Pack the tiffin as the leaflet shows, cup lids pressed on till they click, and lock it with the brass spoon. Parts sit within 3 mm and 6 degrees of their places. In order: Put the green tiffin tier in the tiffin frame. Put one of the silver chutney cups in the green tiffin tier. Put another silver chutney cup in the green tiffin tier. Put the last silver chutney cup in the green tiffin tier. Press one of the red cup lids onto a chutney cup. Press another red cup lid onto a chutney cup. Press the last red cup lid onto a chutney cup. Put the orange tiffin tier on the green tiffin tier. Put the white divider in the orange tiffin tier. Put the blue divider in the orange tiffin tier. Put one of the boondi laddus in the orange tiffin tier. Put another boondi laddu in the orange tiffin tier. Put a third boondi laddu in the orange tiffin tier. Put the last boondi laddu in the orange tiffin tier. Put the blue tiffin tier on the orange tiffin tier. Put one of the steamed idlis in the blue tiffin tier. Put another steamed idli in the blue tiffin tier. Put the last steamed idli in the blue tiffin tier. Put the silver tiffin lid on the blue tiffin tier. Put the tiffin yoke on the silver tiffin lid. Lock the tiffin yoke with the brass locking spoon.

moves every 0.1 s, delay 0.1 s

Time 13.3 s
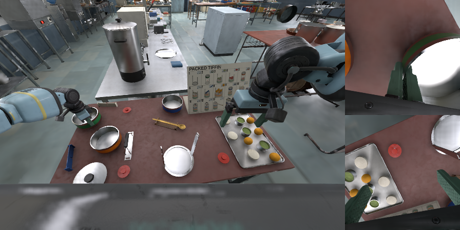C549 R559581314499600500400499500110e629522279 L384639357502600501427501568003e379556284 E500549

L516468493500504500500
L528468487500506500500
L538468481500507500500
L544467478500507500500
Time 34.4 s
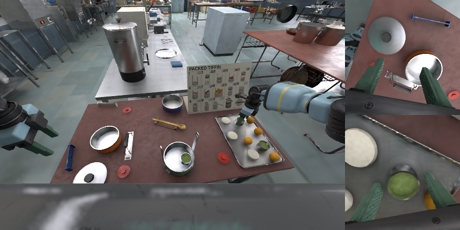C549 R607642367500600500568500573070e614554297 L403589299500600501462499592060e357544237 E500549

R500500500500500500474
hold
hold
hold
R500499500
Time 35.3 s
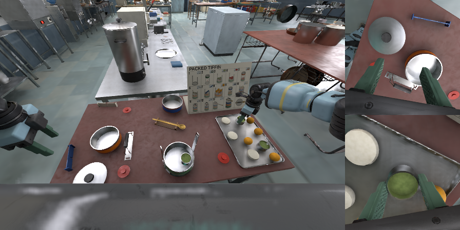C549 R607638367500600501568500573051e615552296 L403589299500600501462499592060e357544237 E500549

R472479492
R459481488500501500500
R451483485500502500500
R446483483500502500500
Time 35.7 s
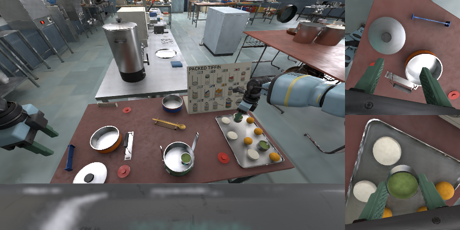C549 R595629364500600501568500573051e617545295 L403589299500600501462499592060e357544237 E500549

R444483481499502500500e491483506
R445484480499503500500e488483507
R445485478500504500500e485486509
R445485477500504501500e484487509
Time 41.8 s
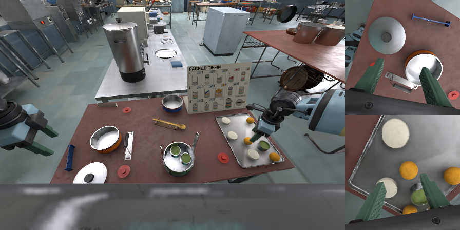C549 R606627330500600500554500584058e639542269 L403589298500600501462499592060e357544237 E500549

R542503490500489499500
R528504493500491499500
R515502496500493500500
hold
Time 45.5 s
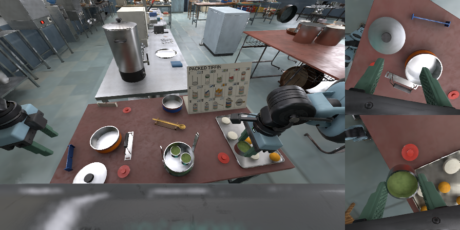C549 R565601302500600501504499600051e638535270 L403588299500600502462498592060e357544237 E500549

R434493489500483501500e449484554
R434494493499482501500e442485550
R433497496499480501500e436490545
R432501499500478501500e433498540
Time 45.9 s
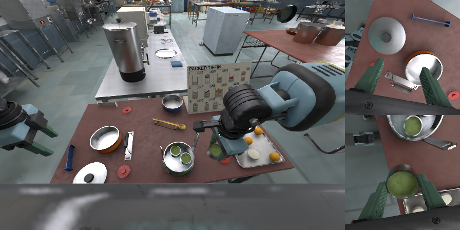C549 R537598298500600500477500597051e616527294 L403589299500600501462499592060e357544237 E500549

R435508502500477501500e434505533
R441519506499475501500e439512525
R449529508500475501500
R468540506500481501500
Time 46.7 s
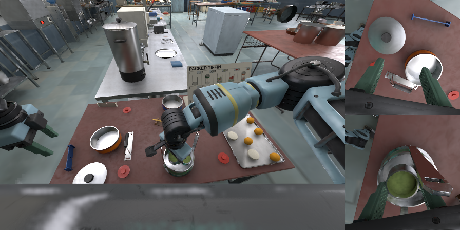C549 R504620300499600500432500574051e577539312 L403588298500600501462499592060e357544237 E500549

hold
hold
hold
R500506500
R500513500
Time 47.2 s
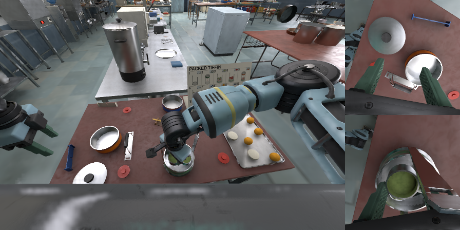C549 R503622300499600500432500574051e576541312 L403588298500600501462499592060e357544237 E500549

R500518500
R500520500
R500520500e496509500
R501520500
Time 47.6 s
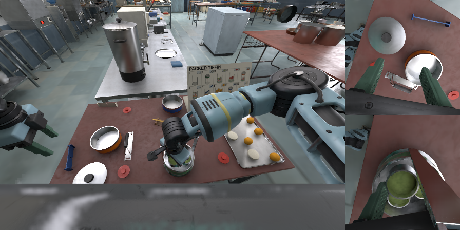C549 R503628300499600500432500574051e575546312 L403589298500600501462499592060e357544237 E500549

R500518500
R500516500
R500512500
R500509500
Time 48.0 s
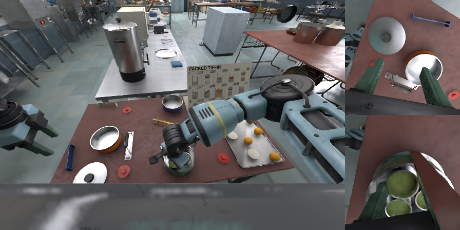C549 R504637300499600500432500574051e574551312 L403589299500600501462499592060e357544237 E500549

R500505499
R500501500
hold
hold
R500501500500500500510
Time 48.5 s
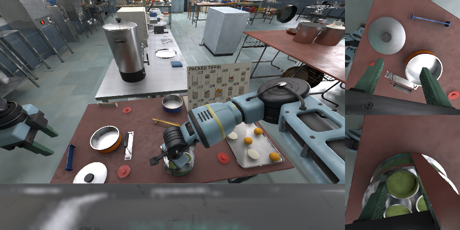C549 R503640300499600500432500574051e574552312 L403589299500600501462499592060e357544237 E500549

R500501500500500500507
hold
hold
R500495500
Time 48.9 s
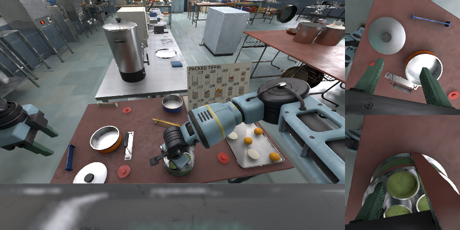C549 R504640300499600500432500574058e574552312 L403589299500600501462499592060e357544237 E500549

R500488500
R500477500
R500465500
R500457500
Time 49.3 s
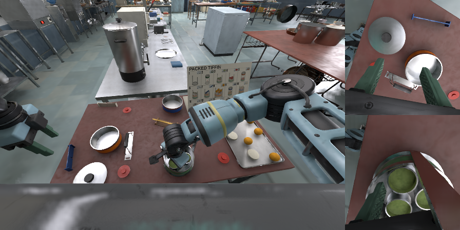C549 R504634300499600500432500574058e575549312 L403589299500600501462499592060e357544237 E500549

R500455500
R505462499500501499500e508473497
R514473496500503499500
R528484494500506500500
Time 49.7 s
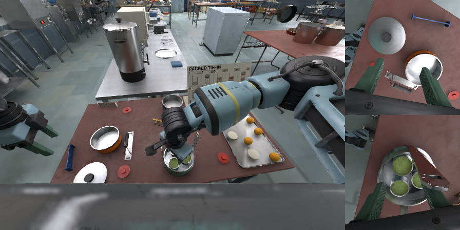C549 R504616300499600500433500574058e578538311 L403589299500600501462499592060e357544237 E500549

R543493494500509500500
R554500496500511500500
R559507498500513500500e558502477
R559514502500514500500e557505472
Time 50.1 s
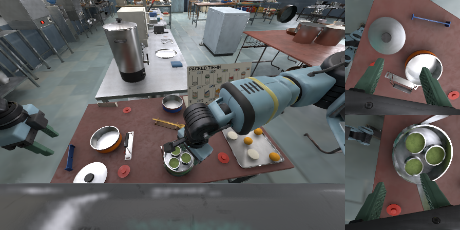C549 R522612298499600500443499582058e596534306 L403589299500600501462499592060e357544237 E500549

R557518507499514500500e554510467
R554522512499514500500e546513466
R552527515500515499500
R546529518500514499500
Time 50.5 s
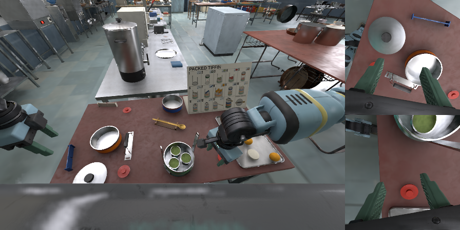C549 R547619301499600500462500592058e620538292 L403588299500600502462498592060e357544237 E500549

R538527518500513499500
R528523516500512500500
R517516512501510500500
R509509507501507500500
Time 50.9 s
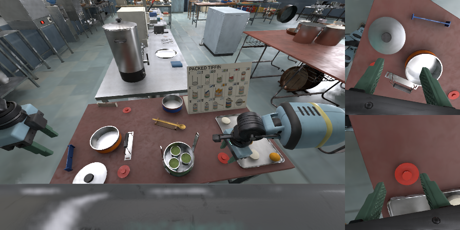C549 R564631309499600500481500598058e630544282 L403588298500600501462499592060e357544237 E500549

hold
hold
hold
R500500500
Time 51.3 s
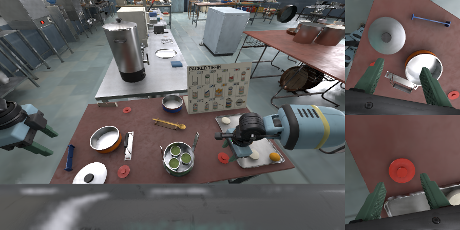C549 R567633310499600501487499599058e631546281 L403588298500600501462499592060e357544237 E500549

R500501500500500499482
R500507500
R500513500
R500520499e496507505
R499525499500500501500e495509506
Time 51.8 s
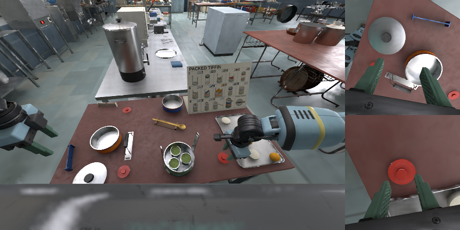C549 R567636310500600500488500599040e630547282 L403588298500600501462499592060e357544237 E500549

R500522500
R500514500
R500507500
hold
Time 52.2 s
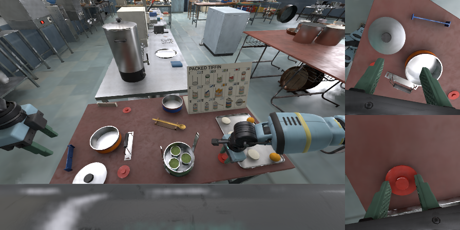C549 R567645310499600500487500599040e628550284 L403588298500600501462499592060e357544237 E500549

hold
R500500500500500500460
hold
hold
hold
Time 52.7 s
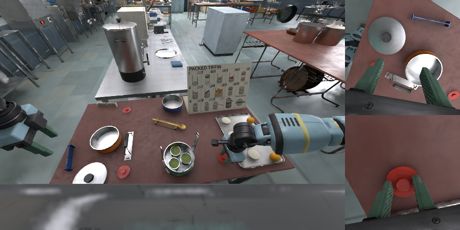C549 R567646310499600500488500599026e628551284 L403588298500600501462499592060e357544237 E500549

hold
hold
R500499500
R500492500
R499483500
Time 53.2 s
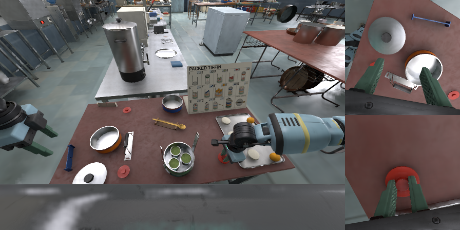C549 R567645310499600500487500599021e628551284 L403588298500600501462499592060e357544237 E500549

R496473497
R491466493
R478462486e494482506
R465463480e485482516
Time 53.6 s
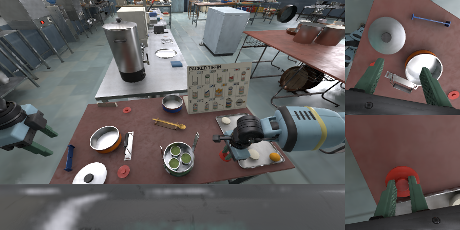C549 R563632308499600501488499599021e630546282 L403588298500600501462499592060e357544237 E500549

R456466478500501500500e475484525
R451469480
R448471485499502500500
R446474491499502500500
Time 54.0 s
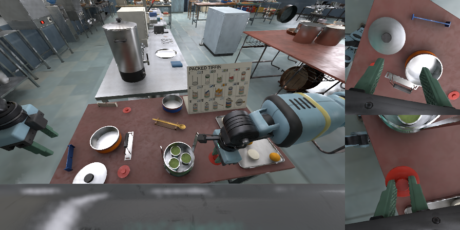C549 R544617299499600501489499599021e620539292 L403588298500600501462499592060e357544237 E500549

R446481504500503500500e448488530
R450488516500503500500e451492524
R464500521500503501500e466501515
R480513520500503501500
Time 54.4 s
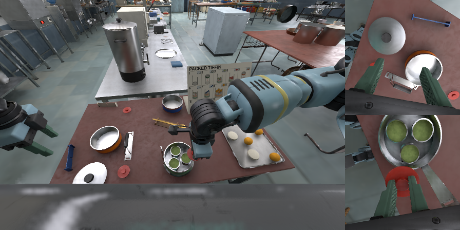C549 R521610301500600500493500600021e598534305 L403588298500600501462499592060e357544237 E500549

R492526513
R498534505
R500530500
R500520500
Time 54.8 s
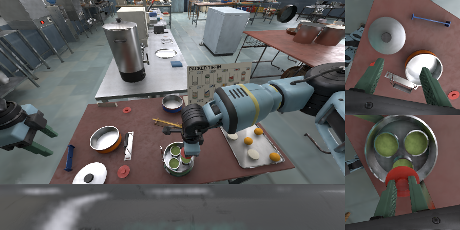C549 R517622306499600500495500600021e591541308 L403588298500600501462499592060e357544237 E500549

R501510500
R501504500
hold
hold
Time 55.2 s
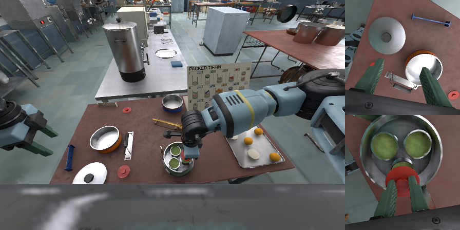C549 R518626306499600500495500600021e591544309 L403588298500600501462499592060e357544237 E500549

R500507500
R501514500
R501518500
R500519501e497509500
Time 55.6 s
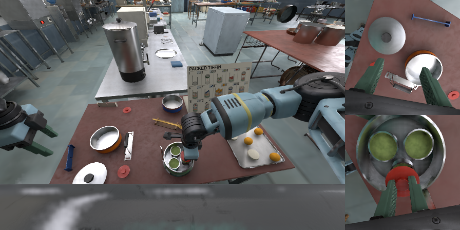C549 R518630306499600500495500600021e591546309 L403588298500600501462499592060e357544237 E500549

R500516500e496506500
R500512500
R500509500
R500508500
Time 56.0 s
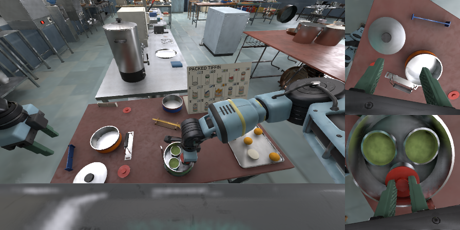C549 R518636306499600500495500600021e589550309 L403589299500600501462499592060e357544237 E500549

R500511500
R501514500
R501514500
R501513500
R501507500
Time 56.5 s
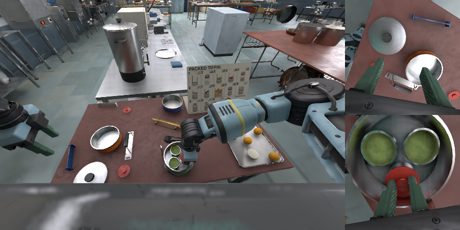C549 R518637307499600500495500600021e589551310 L403589299500600501462499592060e357544238 E500549

R501501500
R500499500
hold
hold
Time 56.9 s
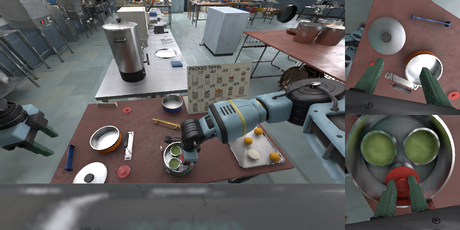C549 R518636306499600500495500600021e590551309 L403589298500600501462499592060e357544237 E500549

hold
R500500500500500500521
hold
hold
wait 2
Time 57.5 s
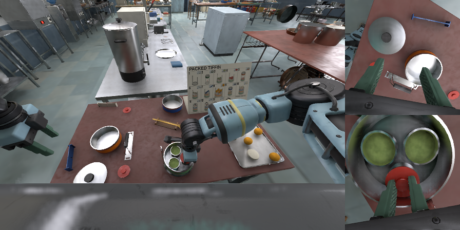C549 R518636306499600500496500600021e589551309 L403589299500600501462499592060e357544237 E500549

hold
hold
hold
R500499500
R500492500
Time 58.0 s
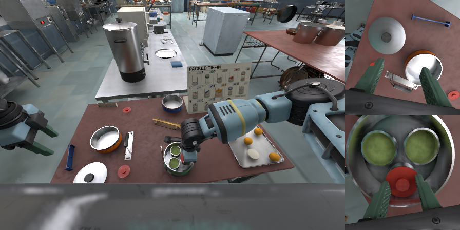C549 R518636306499600500495500600042e589551309 L403589299500600501462499592060e357544237 E500549

R500482500
R500468500
R500456500
R500446500e507465496
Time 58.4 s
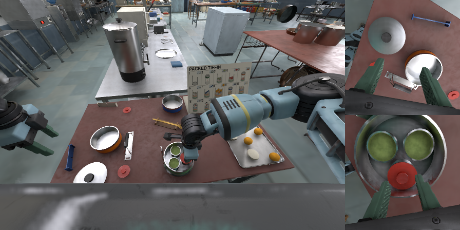C549 R518628306499600500495500600042e591546309 L403589299500600501462499592060e357544237 E500549

R501440500e507462494
R505438500e512464491
R513442501e519469487
R529452501e532476480
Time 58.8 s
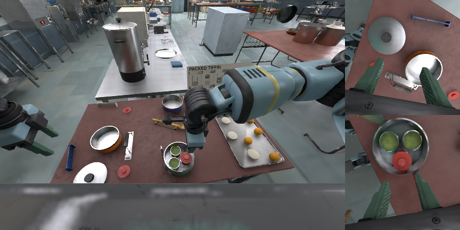C549 R519602306499600501495499600042e595530306 L403589299500600501462499592060e357544237 E500549

R545463501
R557479500
R562490500
R564499498e553511455
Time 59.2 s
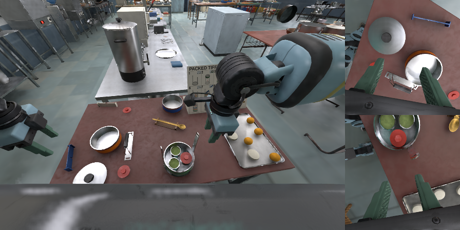C549 R537585307499600501495499600042e614524294 L403588298500600501462499592060e357544237 E500549

R564503496e549514450
R563505495e544518447
R564507494e538520444
R564508492
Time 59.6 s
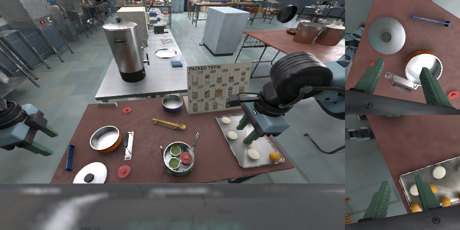C549 R565586306499600501495499600042e635530273 L403589299500600502462498592060e357544237 E500549

R562507491
R556507491
R548506491
R536504493
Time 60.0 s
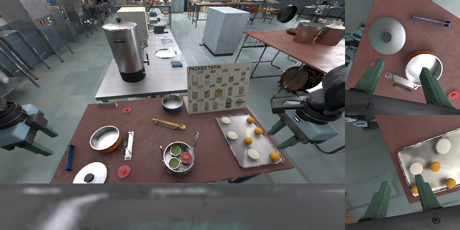C549 R591588302499600501495499600042e647540248 L403589299500600501462499592060e357544237 E500549

R523502495
R511501498
hold
hold
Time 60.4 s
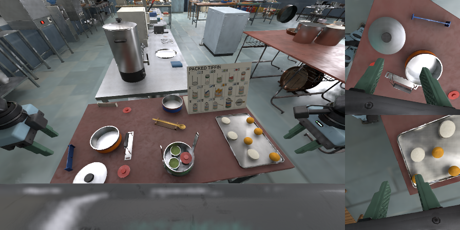C549 R602589300499600501495499600042e649544238 L403589299500600501462499592060e357544237 E500549

hold
B499500500
B490498500
B476496500
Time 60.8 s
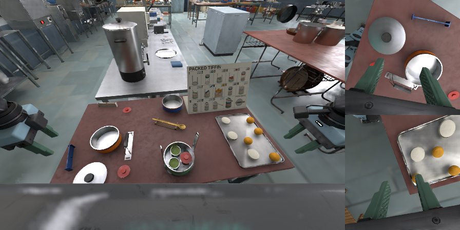C549 R602589300500600500496500600042e649544238 L403589298500600501462499592060e357544237 E500549

B464494500
B461494501
B468495501
B485497500
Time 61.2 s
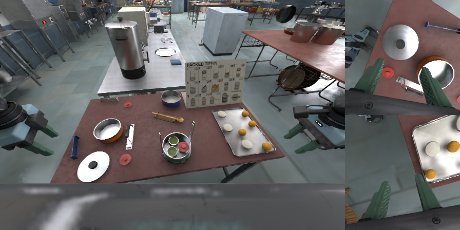C548 R602589300500600501496499600042e649544239 L403588299500600502462499592060e357544238 E500549

hold
hold
hold
hold
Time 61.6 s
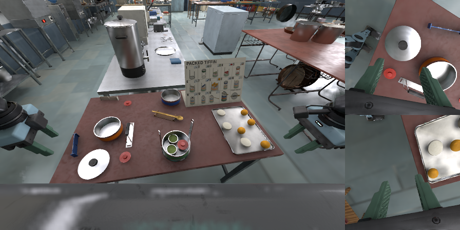C549 R602590300500600500496500600042e649544237 L403589298500600501462499592060e357544236 E500549

hold
hold
hold
hold
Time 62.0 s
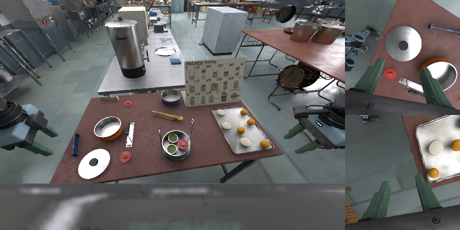C549 R602589300500600501496499600042e649544238 L403589299500600501462499592060e357544237 E500549

hold
L506506501500498500480
L513514504500496500500
L523525507500495500500
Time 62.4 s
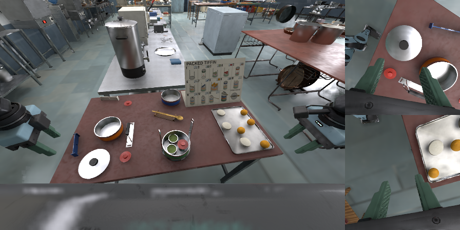C549 R602589300500600501496499600042e649544239 L405591299500600501460499591052e357544238 E500549

L531534509500495500500
L538541511500494500500
L542546513500493500500
L543548513500493499500e520504552
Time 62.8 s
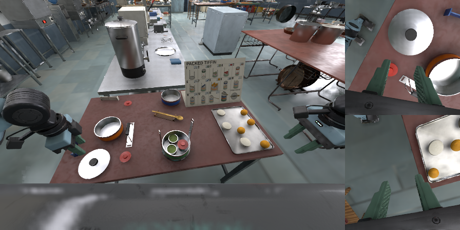C549 R602589300500600501496499600042e649544239 L417604303500600501453499588040e360543251 E500549

L543547513501494499500e524508551
L539542511501494500500e525511546
L534537509500494500500
L525527508501495499500
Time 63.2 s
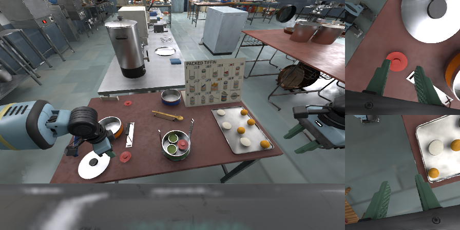C549 R602589300500600501496499600042e649544238 L438626308500600500443500583040e370546274 E500549

L516517505501496499500
L507508503
L502502501
hold
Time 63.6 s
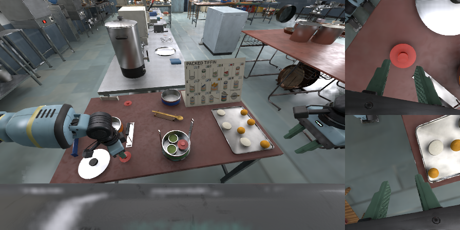C549 R602589300500600501496499600042e649544238 L444633310501600501439500580040e376551282 E500549

hold
L500506500
L500514500
L499521500
L499525501
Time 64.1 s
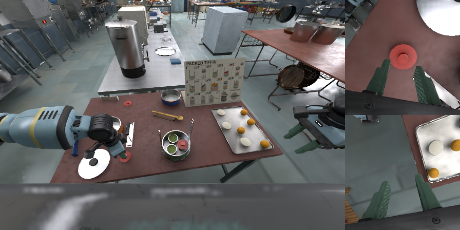C549 R602589300500600501496499600042e649544238 L444634310501600501440500580040e377552283 E500549

L500521501
L500514500
L500507500
hold
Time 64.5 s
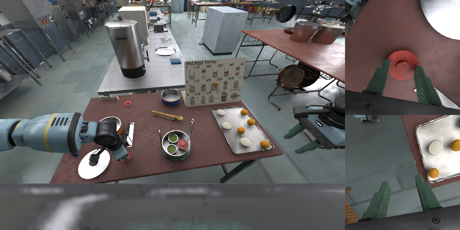C549 R602589300500600501496499600042e649544238 L444644311501600501440500580040e378557284 E500549

hold
L500500500500500500460
hold
hold
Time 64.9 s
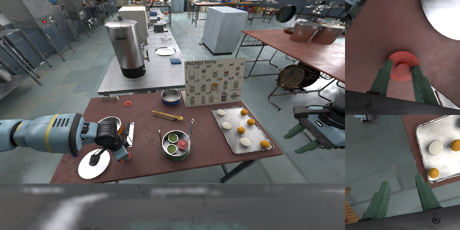C549 R602589300500600501496499600042e649544238 L444645311501600501440500580034e378557284 E500549

hold
L500499500
L500492500
L501482500e497488499
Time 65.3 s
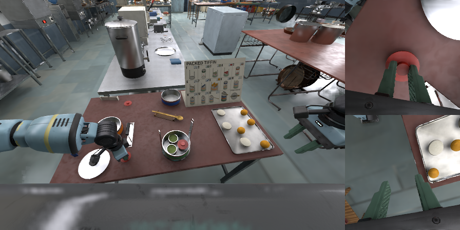C549 R602589300500600501496499600042e649544238 L444644311501600501440500580020e378557284 E500549

L504468499500499500500e497482500
L509457499e499480501
L518450499e505479507
L528447499500499500500e513476514
